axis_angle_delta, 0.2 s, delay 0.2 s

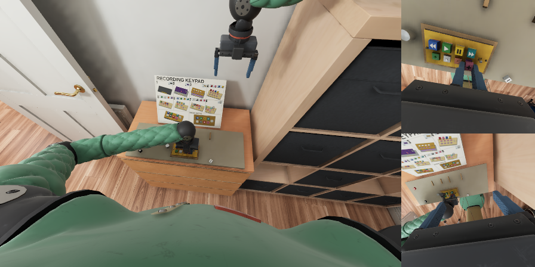R 637 -61 461, 0 0 -100, 0 -100 0, 110. L 490 109 55, 0 0 -100, -2 -100 0, 18. Camera 133 8 804, 54 5 -84, 10 -100 0

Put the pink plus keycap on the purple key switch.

right rotation: 0.53 -0.85 0.00 0.1
left position: 0.0 0.1 -0.6; gripper: 1.5
